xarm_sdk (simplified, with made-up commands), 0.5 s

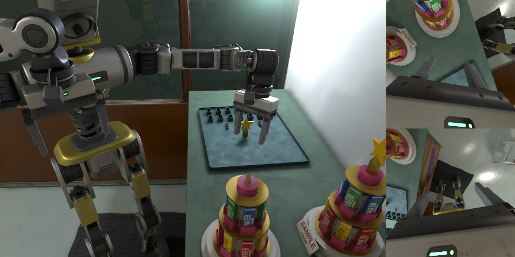R 389 -108 1220, 0 0 -100, 0 -100 0, 110. L 457 326 1085, 5 -17 -98, -97 -25 -1, 70. Base. Camera 887 -159 1525, -69 47 -55, 57 82 -2
right.set_servo_cartesian([388.8, -108.0, 1219.8, -179.9, 0.1, 0.0])
right.set_gripper_position(850)
left.set_servo_cartesian([457.4, 326.4, 1085.2, -179.6, -10.3, -75.4])
left.set_gripper_position(542)
base.move(0.0, 0.0, 0.0)

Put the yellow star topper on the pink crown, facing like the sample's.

right.set_servo_cartesian([388.6, -108.0, 1219.8, -180.0, 0.0, 0.0])
left.set_servo_cartesian([375.4, 411.1, 1045.3, -179.9, -10.1, -90.1])
